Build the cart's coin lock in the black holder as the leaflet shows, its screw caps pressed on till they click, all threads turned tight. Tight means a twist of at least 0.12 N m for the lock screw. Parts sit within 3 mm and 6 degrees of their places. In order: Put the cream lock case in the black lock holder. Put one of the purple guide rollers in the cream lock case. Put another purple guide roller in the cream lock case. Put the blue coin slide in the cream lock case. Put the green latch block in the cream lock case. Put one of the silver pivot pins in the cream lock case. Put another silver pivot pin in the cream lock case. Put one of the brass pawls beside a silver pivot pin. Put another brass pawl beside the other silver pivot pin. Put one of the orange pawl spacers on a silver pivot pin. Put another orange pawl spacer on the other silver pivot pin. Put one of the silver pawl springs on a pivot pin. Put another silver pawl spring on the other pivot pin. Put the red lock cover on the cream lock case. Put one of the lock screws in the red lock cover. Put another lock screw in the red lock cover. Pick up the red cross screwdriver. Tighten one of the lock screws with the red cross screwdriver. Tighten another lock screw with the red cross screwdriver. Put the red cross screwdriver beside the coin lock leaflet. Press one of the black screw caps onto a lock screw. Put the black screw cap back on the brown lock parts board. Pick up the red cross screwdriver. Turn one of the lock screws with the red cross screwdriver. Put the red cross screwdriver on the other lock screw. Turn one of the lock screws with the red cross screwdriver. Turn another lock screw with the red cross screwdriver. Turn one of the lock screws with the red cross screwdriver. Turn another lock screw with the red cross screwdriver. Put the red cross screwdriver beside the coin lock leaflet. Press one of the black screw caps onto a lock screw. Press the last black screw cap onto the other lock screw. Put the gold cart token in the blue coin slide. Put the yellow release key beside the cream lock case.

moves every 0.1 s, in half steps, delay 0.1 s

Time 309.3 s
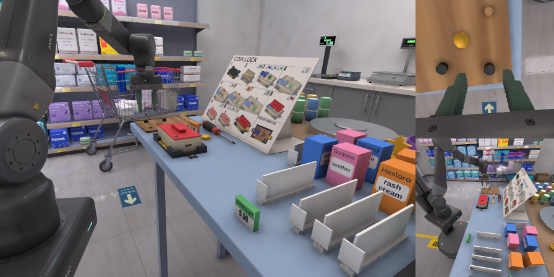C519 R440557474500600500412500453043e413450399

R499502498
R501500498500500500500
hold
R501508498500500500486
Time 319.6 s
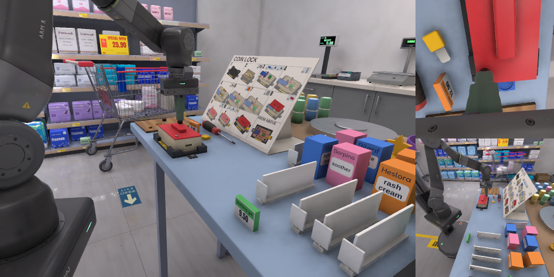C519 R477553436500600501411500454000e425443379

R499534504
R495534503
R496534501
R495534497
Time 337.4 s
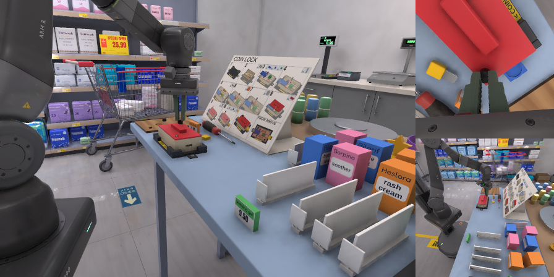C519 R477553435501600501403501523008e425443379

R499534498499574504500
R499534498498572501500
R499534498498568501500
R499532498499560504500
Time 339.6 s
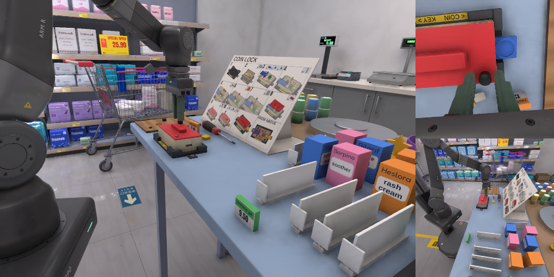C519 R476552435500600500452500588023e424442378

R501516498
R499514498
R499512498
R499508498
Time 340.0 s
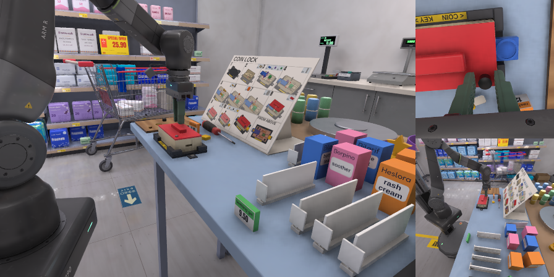C519 R476555435500600500452500588023e425443380

hold
hold
R499500498500500500477
hold
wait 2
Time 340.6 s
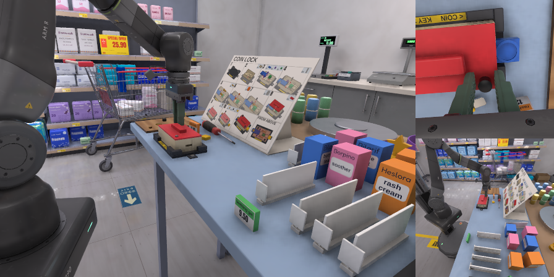C519 R476556435500600500452500588022e425443380

hold
R501500498
hold
hold
R501500498503498495500
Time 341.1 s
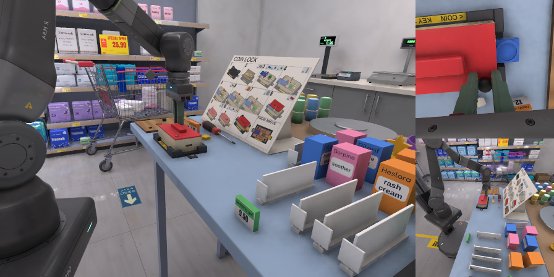C519 R476556435500600500452500588016e425443380

R501500498507498489500
R501500498508500486500
R499500498509500484500
R499500498509500484500
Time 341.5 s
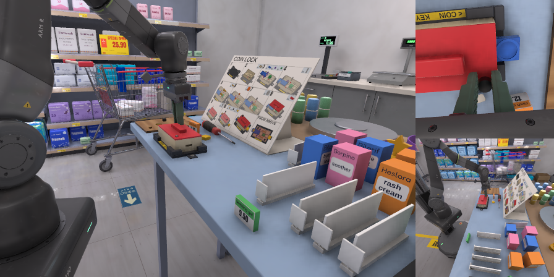C519 R476556435509599505451500587016e422442377

R499500498508500486500
R499500498508500486500
R499500498508500488500
R499500498505500491500
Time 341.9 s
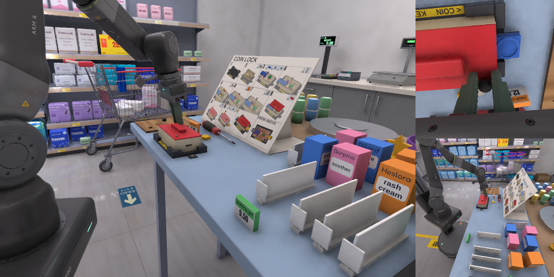C519 R476556435520597511451500587016e419440373

hold
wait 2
R501498498
R501492498499500502500
R501488498495500511500
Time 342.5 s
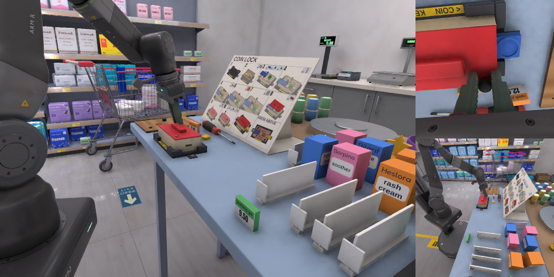C519 R476555435521597511451501587016e418440372

R502484501490500520500
R506482502487500524500
R506480502487500524500
R504484501489500518500
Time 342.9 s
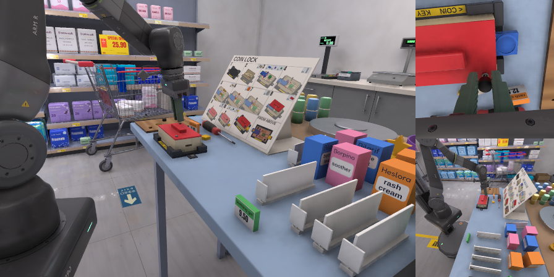C519 R477552435508600504451500587016e422441376

R502488501492500512500
hold
hold
hold
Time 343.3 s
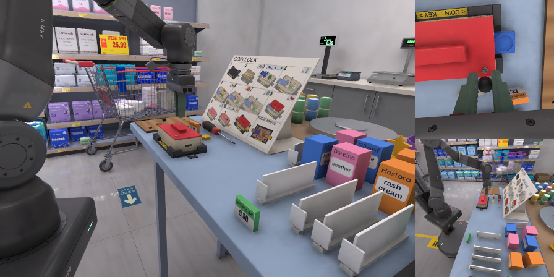C519 R477550436500600500451500587016e424442378

R491500512500494500500
R481500530500486500500
R469500552500468500500
R459498568502454501500
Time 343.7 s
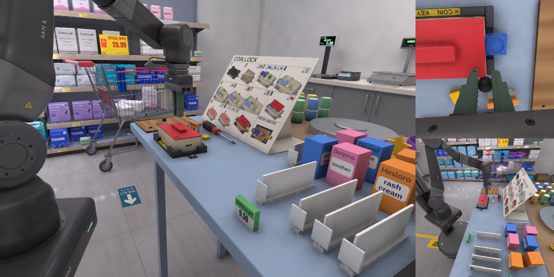C519 R474550442500600500441500581016e423443381

R455504573502444501500
R458510570500442500500
R465522559500446500500
R470536548502450501500
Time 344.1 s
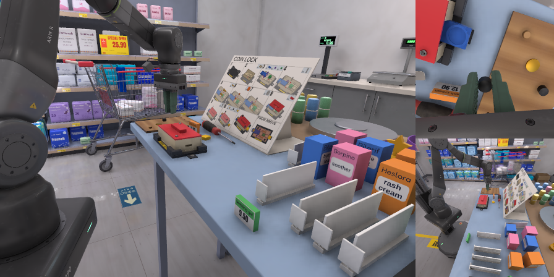C519 R465553457500600499414501551016e422447390

R479554532502458501500
R487562517500466500500
R494552507500480500500
R498534499
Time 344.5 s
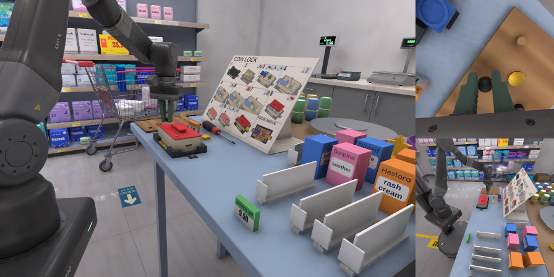C519 R462564462500600499404500528016e423451398

R501516498
R501504498
hold
hold
R501500498500500500510
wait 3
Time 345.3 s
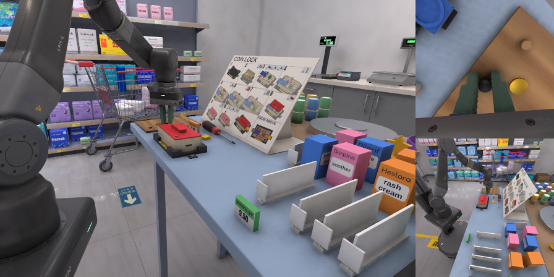C519 R462567462500600500404500527016e423452399

hold
hold
R499494498
R499482498
R501472498
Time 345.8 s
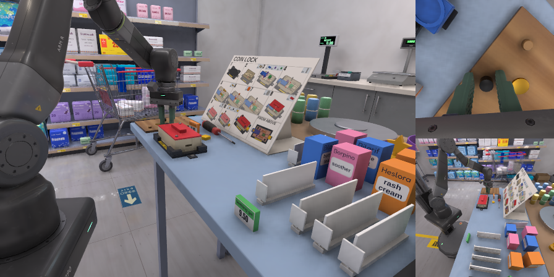C519 R462566462500600499404500527026e423451398

R501470498
R501478498
hold
hold
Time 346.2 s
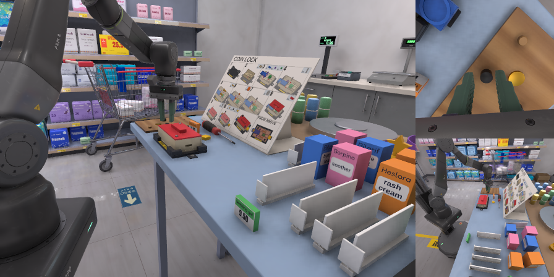C519 R462561462500600500404500528026e423450396

hold
R501482498500494500522
R505464497500488500500
R521452497502480501500
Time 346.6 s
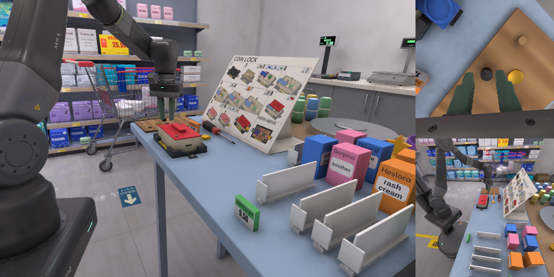C519 R462557462500600500403500523026e422449395

R538452498500470500500
R561460498500458500500
R582474497500448500500
R594488496500444500500
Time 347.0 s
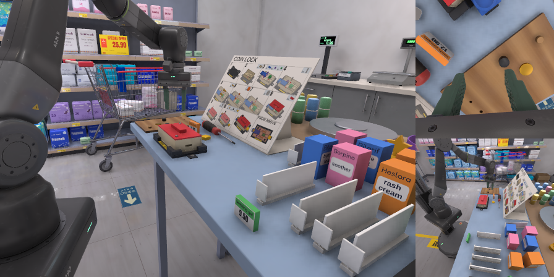C519 R475549462500600500400500494048e427449394

R596498497500442500500
R592502496501448498500
R582504495501456498500
R559508497501470498500
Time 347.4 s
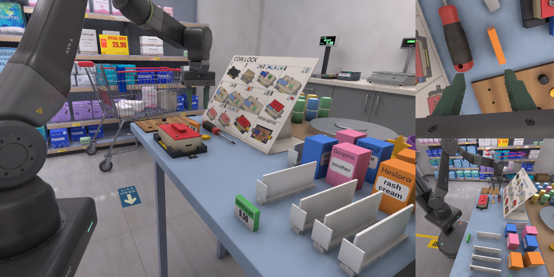C519 R494549461500600500409500458048e437454398

R536512497500484500500
R515508498
hold
R498498499501500498500
